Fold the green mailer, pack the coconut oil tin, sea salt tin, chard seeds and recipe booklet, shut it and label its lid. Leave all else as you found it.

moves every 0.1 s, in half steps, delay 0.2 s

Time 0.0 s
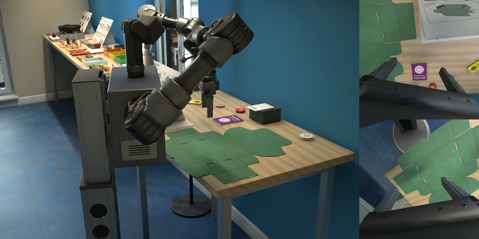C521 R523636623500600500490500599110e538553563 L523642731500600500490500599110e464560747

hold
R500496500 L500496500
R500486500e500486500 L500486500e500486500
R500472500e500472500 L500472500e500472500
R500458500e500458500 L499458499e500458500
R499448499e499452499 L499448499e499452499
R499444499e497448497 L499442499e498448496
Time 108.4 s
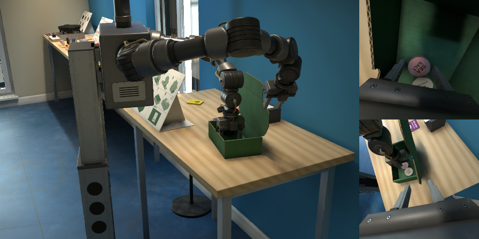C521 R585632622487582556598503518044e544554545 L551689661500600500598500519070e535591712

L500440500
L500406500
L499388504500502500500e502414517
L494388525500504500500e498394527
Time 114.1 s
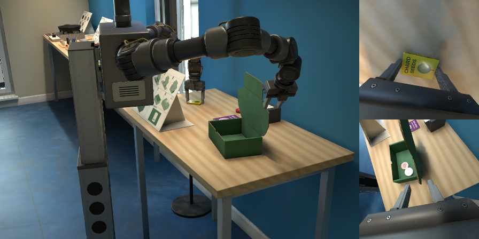C521 R585632622487582556598503518044e544554545 L521691822500600500590500455083e474585802

L500456500500500500490
L500422500
L499396499
L502382487499498501500
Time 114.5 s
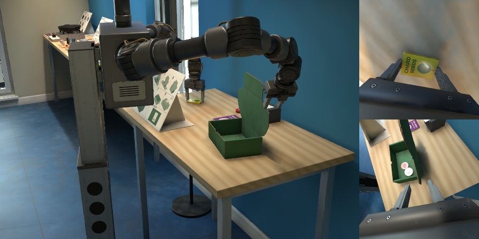C521 R585632622487582556598503518044e544554545 L521686823500600500590500455082e471582804

L506384472500496503500e480446505
L514408442500492503500e490456501
L520448408500488503500e501476499
L526482383499486501500e519486493
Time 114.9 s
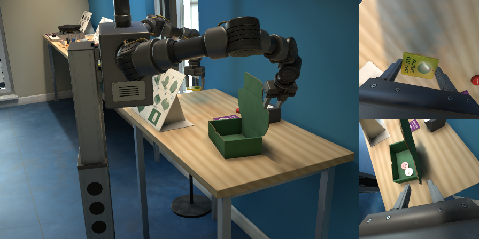C521 R585632622487582556598503518044e544554545 L522664819501600500590500457082e466572805

L528498373499484501500e530492491
L529500375500484500500
L529500372499484499500
L528500373497484500500
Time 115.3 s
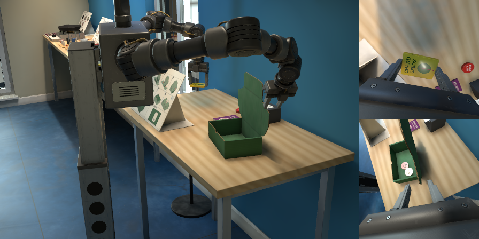C521 R585632622487582556598503518044e544554545 L527660798500600501594500466082e471570803

L528500373497484500500
L529502372499484501500e580482459
L529500372500484500500e584474452
L528500373500484500500e587476444
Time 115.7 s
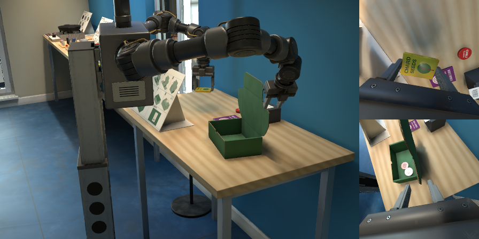C521 R585632622487582556598503518044e544554545 L532660774500600500597500476082e484570798

L527500372500484500500
L527500372499484501500
L528498376497484500500
L529500375499484499500
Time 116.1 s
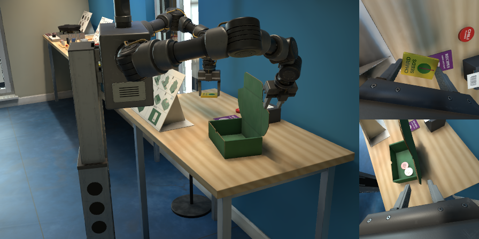C521 R585632622487582556598503518044e544554545 L538660749500600501599500487082e501567786

L528500376500484500500
L528500373500484500500e578488403
L527500375500484500500e573480394
L527500375499484499500e564484391
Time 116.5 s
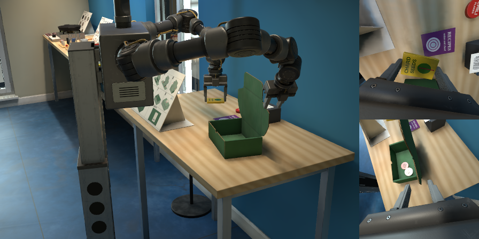C521 R585632622487582556598503518044e544554545 L543660725500600501600500498082e516567770

L528500376499484499500e556498394
L528500376499484499500e549504392
L526500377500484500500
L523518392500486500500
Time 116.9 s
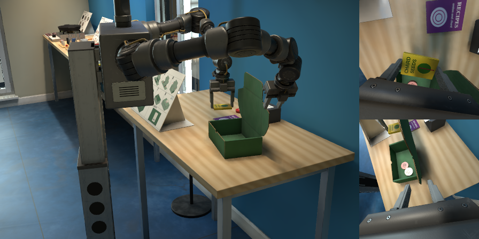C521 R585632622487582556598503518044e544554545 L549660701500600501600500509082e528565748

L519546418500488500500
L511576451
L505592479
L501594499499500499500
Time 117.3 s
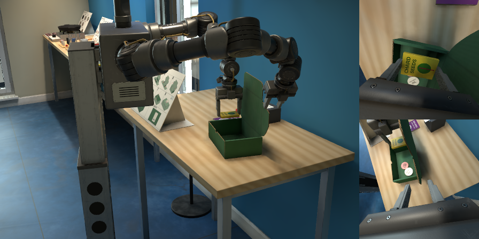C521 R585632621487582556598503518044e544554545 L553666681499600501598500518082e534573732

L500586503
L500574503
L500560500
L500542500
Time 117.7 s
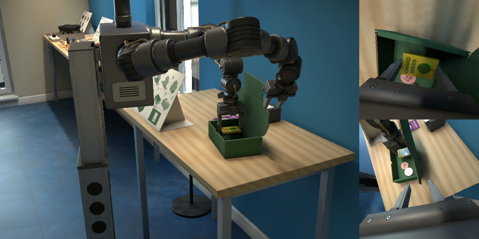C521 R585632622487582556598503518044e544554545 L553683680500600500598500518082e534585729

hold
L499504501
hold
hold
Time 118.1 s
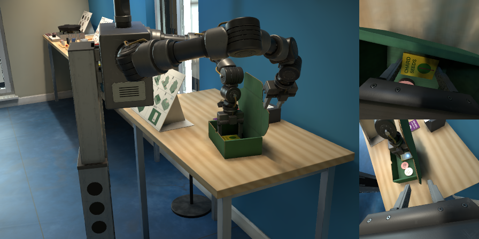C521 R585632622487582556598503518044e544554545 L553690680500600500598500518082e534589728

L499502501500500500527
hold
hold
hold
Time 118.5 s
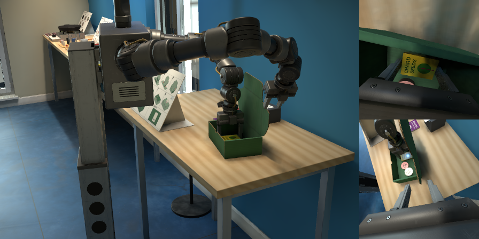C521 R585632622487582556598503518044e544554545 L553690680500600500598500518101e534589728

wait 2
L500484500
L500458500
L500428500
L500402500
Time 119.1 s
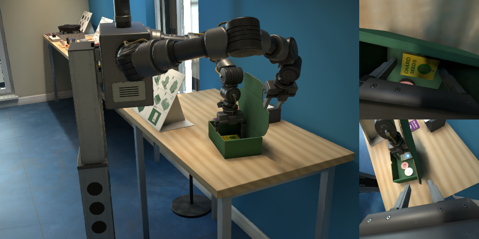C521 R585632622487582556598503518044e544554545 L553688680500600500598500518109e534587729

L496390510500504500500
L491390525500514500500e491412537
L481416555501532501500e483420552
L471456586501550501500e474440574
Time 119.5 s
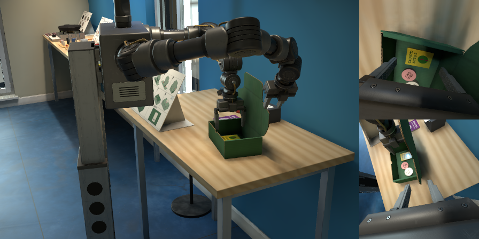C521 R585632622487582556598503518044e544554545 L553670681501600500599499517109e533574734

L467492610500564503500
L468506620499570501500
L482506623499572501500
L498506622500574500500
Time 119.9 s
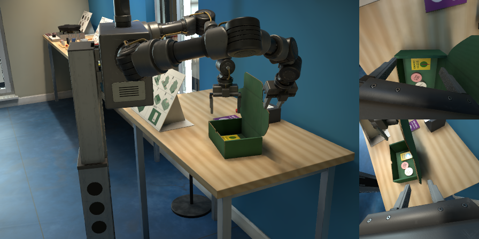C521 R585632622487582556598503518044e544554545 L548662697500600500598500482109e527565751

L516504618501574501500e456486573
L534504614503572500500e462484556
L547504610500570500500e471488539
L553506607500568500500
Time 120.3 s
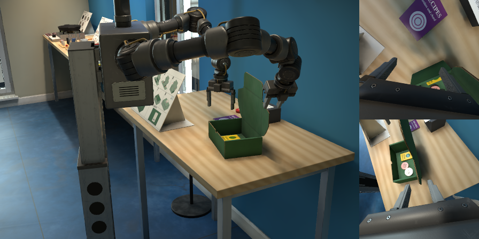C521 R585632622487582556598503518044e544554545 L548663721500600500579500438109e518563766

L548504596500560500500
L540504576501548499500
L526502550501532499500
L514500523e496506507
